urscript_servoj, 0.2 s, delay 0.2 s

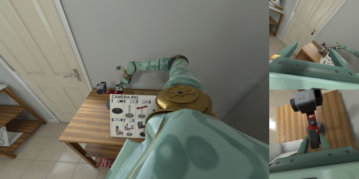R joints 76 88 -91 86 -83 52 -51, 451 -547 209, 50 23 -84, 41 -91 0, 36. L joints -25 44 25 137 -86 43 -34, 370 249 344, 68 -73 -7, -64 -64 43, 110. Torso joints 457. Base. Head -63 38. Camera 71 -77 647, 36 -70 -62, -89 -46 0
servoj([1.3321, 1.5427, -1.5811, 1.5026, -1.4410, 0.9097, -0.8917]) # right
rq_move(171) # right
servoj([-0.4365, 0.7649, 0.4331, 2.3863, -1.5011, 0.7584, -0.5854]) # left
rq_move(0) # left
set_torso([0.457])
set_base([0.000, 0.000, 0.0000])
set_head([-1.0972, 0.6677])

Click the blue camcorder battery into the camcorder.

servoj([1.3499, 1.5654, -1.5590, 1.5267, -1.4710, 0.9533, -0.8829]) # right
servoj([-0.4383, 0.7636, 0.4350, 2.3866, -1.4996, 0.7596, -0.5879]) # left
set_base([0.000, 0.000, 0.0003])
set_head([-1.0953, 0.6677])
